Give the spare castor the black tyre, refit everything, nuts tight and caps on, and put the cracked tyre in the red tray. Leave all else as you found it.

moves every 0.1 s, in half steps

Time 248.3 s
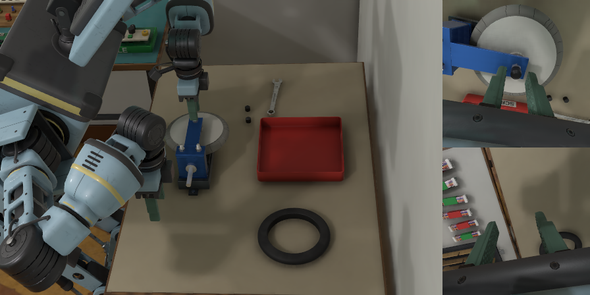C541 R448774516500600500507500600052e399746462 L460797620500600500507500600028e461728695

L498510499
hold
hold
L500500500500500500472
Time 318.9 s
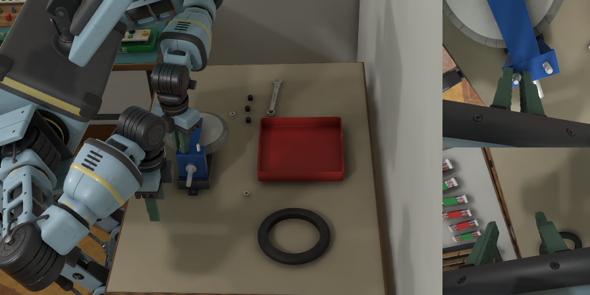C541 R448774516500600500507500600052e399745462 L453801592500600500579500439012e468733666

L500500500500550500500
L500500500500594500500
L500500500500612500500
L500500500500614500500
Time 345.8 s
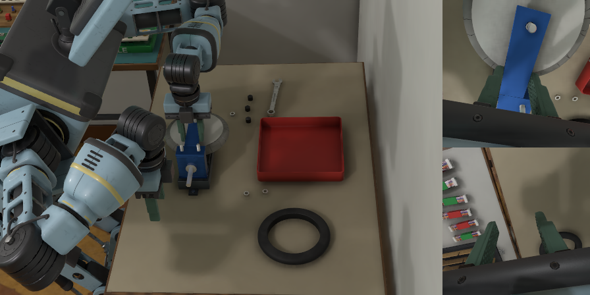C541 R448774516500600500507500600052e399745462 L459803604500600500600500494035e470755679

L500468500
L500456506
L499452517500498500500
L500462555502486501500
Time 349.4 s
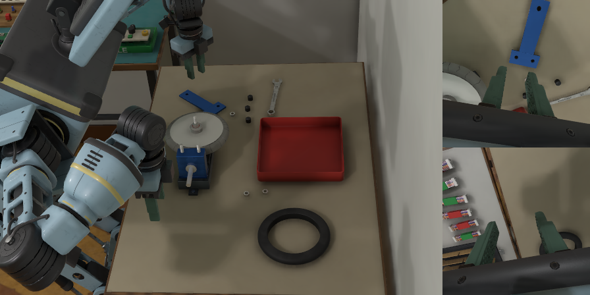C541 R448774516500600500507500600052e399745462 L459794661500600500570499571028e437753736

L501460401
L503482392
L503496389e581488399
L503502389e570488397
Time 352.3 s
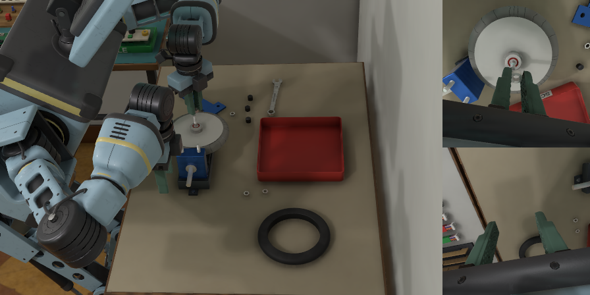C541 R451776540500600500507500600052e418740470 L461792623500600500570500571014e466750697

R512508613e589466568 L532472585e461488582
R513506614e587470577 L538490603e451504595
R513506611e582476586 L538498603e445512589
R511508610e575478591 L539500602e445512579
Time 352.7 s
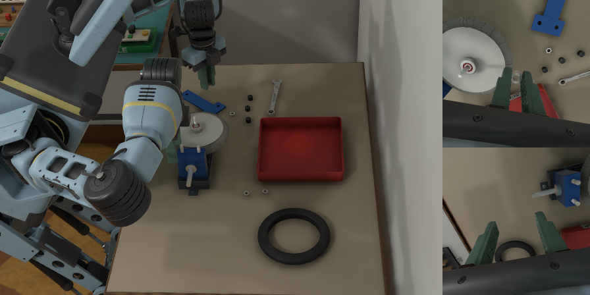C541 R453778565500600499507501600052e437733487 L469790645500600500570500571014e455750716

R513508611e569480598 L541504600e442512574
R512508613e560484602 L541516600e441514566
R511508610500502500500e551488604 L537532595
R511508610e542492604 L530556581
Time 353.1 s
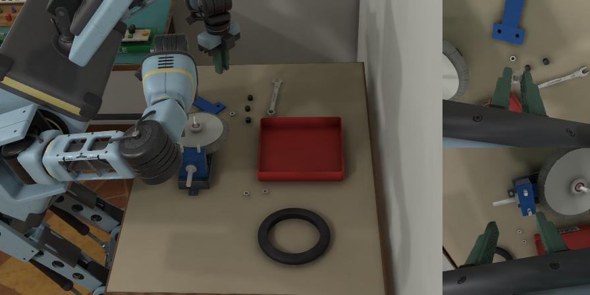C541 R456780589500600499508501600052e451729510 L478795666499600500570500571014e442753731

R513508611e534492608 L527576567
R511510610e527500604 L518592547
R511516607e519504603 L511602530
R511536588e514514585 L507600516
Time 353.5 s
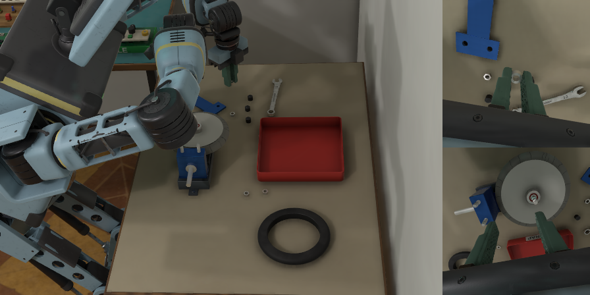C541 R459783613500600499508501600052e457729534 L481816676499600501570500571014e435760736

R508552567 L502594507
R504536535503500500500 L502566501
R502514510 L501538498
L500516497
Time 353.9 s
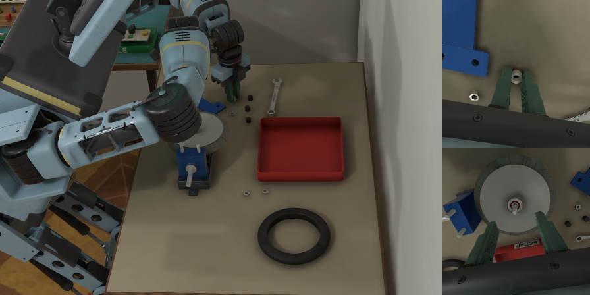C541 R460789620500600500508500600052e459732543 L481829676500600501570500571014e435766736

L498504499
hold
hold
R501534498 L500502500500500500514
R501570498 L500498500
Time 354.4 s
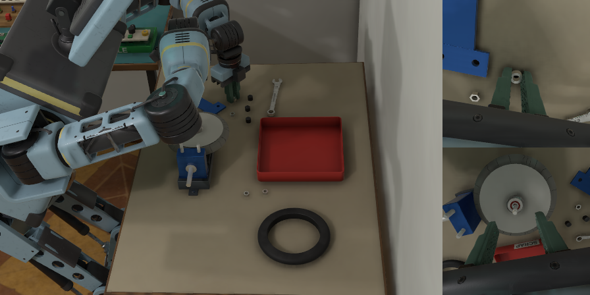C541 R460792620500600500507500600052e459734543 L481829676500600500570500571015e435766736

R501582498 L500478500
R501572498 L500452500
R500552500 L498442499
R500530500 L500446500
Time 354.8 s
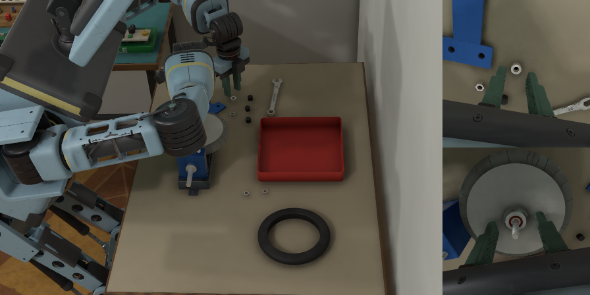C541 R460807620500600500507500600052e461743543 L481820676500600500570500571028e434763737

R500512500 L499468502
L500490500
hold
R500500500500500500460
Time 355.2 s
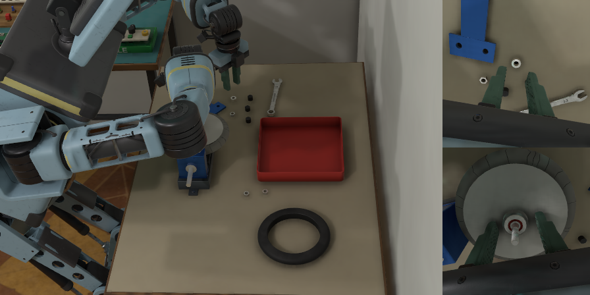C541 R460809620500600500507500600052e461743543 L481816676500600500570500571028e435762737

R500500500500500500460
R500500500500500500460
R500500500500500500463
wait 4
R500488500
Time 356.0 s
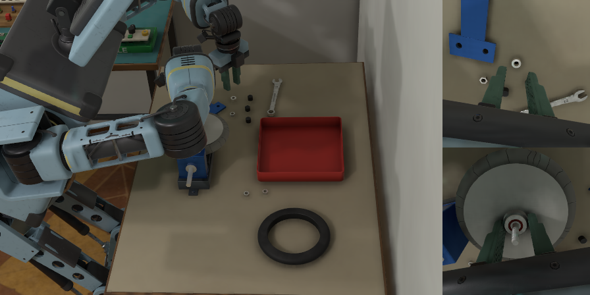C541 R460809619500600500507500600033e461743543 L481816676500600500570500571028e435762737

R500476500
R500464500e495474496
R500458500
R500442500
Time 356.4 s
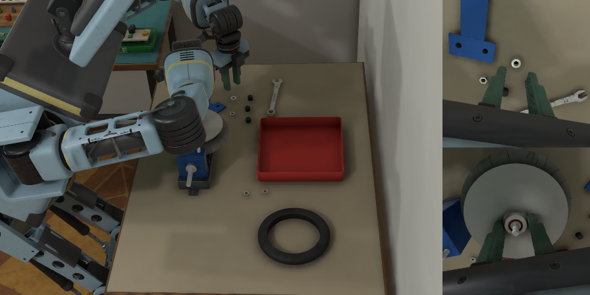C541 R460804619500600500507500600033e461740543 L481817676500600500570500571028e435762737

R498434499
R498444499
R499460502
R499478502
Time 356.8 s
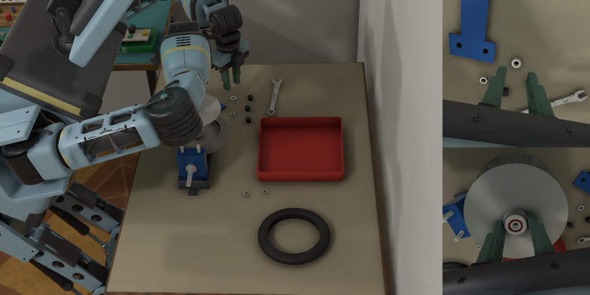C541 R460792619500600500508500600033e459734542 L481816676500600500570500571028e435762737

hold
hold
hold
R510500464 L498462496500492500540e503480500
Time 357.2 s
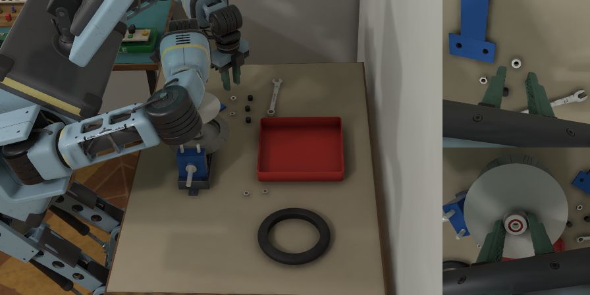C541 R460791619500600500507500600033e459734542 L481816676500600500570500572028e435762737

R520498428 L496422489500482500540
R524498410 L491406474500478500540
R525498409e486500412 L484412457500478500540
R526498411e481496418 L477428441500478500527
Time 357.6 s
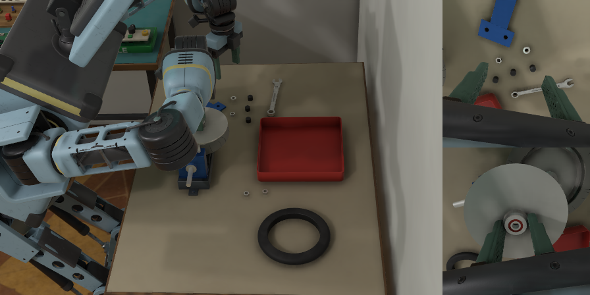C541 R465790599500600501507499600033e457734525 L479796669501600500557500582083e438755735

R526498411 L470446424500476500500
R526498411 L466468413500478503500
R526498411 L464486406500478503500
R526498411 L463496405500478500500e555484439
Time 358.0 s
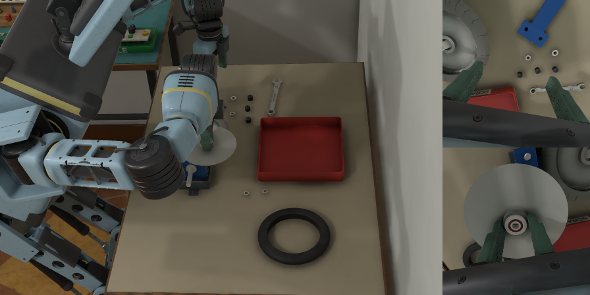C541 R471790580500600500507500600033e452736507 L471790650500600501542499591088e450751724

R524498410 L463500405500478500500e554484430
R524498410 L463500405499476502500e551482425
R523502414 L463500405499476502500e549486415
R520526430 L464500409500478500500e544488411
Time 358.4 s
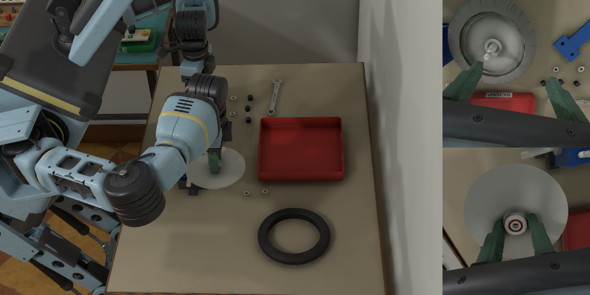C541 R476791561500600500507500600033e443739492 L463790629500600501526499597088e461747707

R513554454 L468500420500480500500e534488424
R508576478 L482500453497486500500
R504586495 L495500485
R502592501e504536498
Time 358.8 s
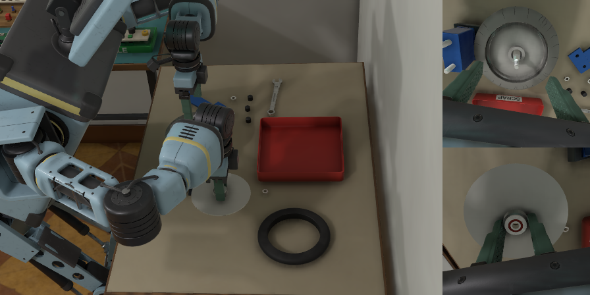C541 R477808556499600500507500600033e442747488 L460790620500600500517500598088e466746696

R502590501
R500580500
R500568500
R500546500
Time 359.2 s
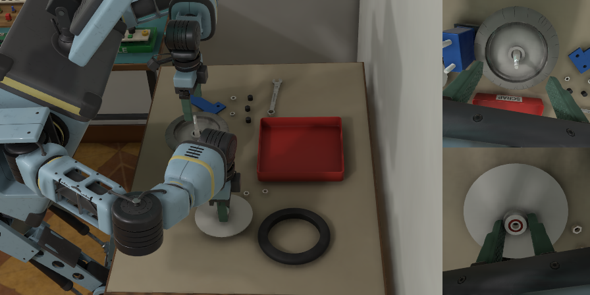C541 R477825556499600500507500600033e443755489 L460790620500600500518500598088e466746696

R500526500
R500512500
R500506500500502500500
hold
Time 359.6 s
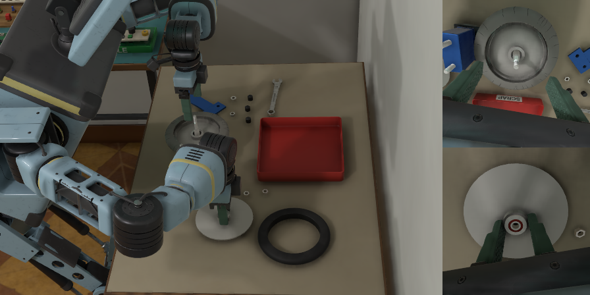C541 R477826556500600500507500600033e443757489 L459790620500600500518500598088e466746696

hold
L502538501
L502576501
R500506500500500500500 L502586501
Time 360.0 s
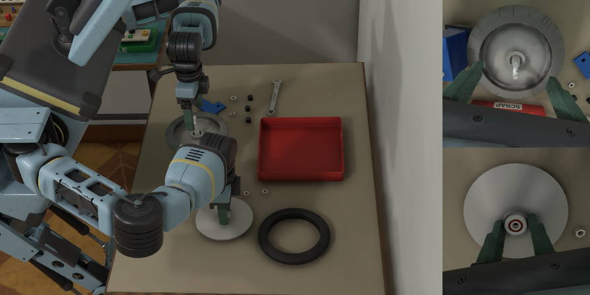C541 R477826556500600500508500600033e443757489 L460801620500600500518500598088e466751696

L500578500
L500556500
L501532498500500500518
L501514498
